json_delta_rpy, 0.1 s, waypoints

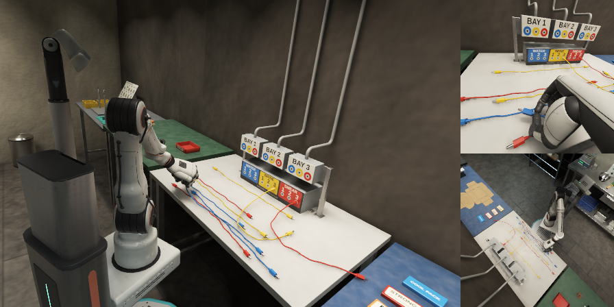R 506 148 42, 37 28 -89, 60 -80 0, 0, tips 25 53 154, 27 74 156, 9 62 91, -14 58 81, -31 59 73. Base. Camera -457 -654 686, 81 47 -35, 52 -85 9

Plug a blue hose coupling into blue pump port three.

{"arm": {"position": {"x": 20.5, "y": -10.6, "z": 9.3}, "rotation": {"roll": 0.0, "pitch": -0.1, "yaw": -0.2}, "thumb": {"thumb_x": 1.0, "thumb_y": 11.5, "thumb_z": -5.0}, "index": {"index_x": 2.0, "index_y": -10.5, "index_z": -5.9}, "middle": {"middle_x": 0.0, "middle_y": 1.0, "middle_z": -1.0}, "ring": {"ring_x": -0.4, "ring_y": 2.0, "ring_z": -1.5}, "little": {"little_x": 0.9, "little_y": -0.6, "little_z": 0.8}}, "base": {"forward": 0.3, "left": 0.1, "turn_left": 0.0}}
